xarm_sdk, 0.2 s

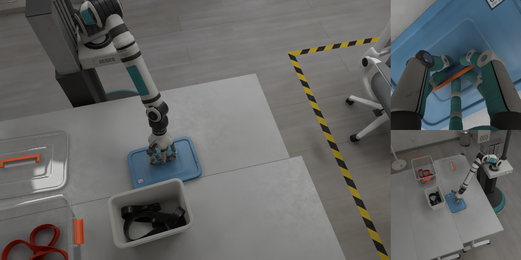R 245 -594 38, -8 -38 -92, -8 92 -38, 31, tips 0 -22 147, 23 -8 147, 14 19 147, -14 20 147, -24 -8 146. Camera 277 -1234 1345, 9 50 -86, 98 -22 -2
arm.set_servo_cartesian([245.3, -594.2, 37.6, -157.8, -6.2, -177.8])
arm.set_gripper_position(166)
arm.move_thumb(0.0, -22.1, 146.6)
arm.move_index(23.0, -7.7, 146.8)
arm.move_middle(13.6, 18.8, 146.8)
arm.move_ring(-14.4, 20.3, 146.8)
arm.move_little(-24.4, -8.1, 146.1)

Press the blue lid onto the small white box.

arm.set_servo_cartesian([244.8, -594.5, 36.3, -157.7, -6.2, -177.9])
arm.set_gripper_position(143)
arm.move_thumb(0.0, -17.1, 146.6)
arm.move_index(18.0, -5.7, 146.8)
arm.move_middle(10.6, 14.8, 146.8)
arm.move_ring(-16.0, 22.1, 146.7)
arm.move_little(-20.3, -7.1, 147.1)
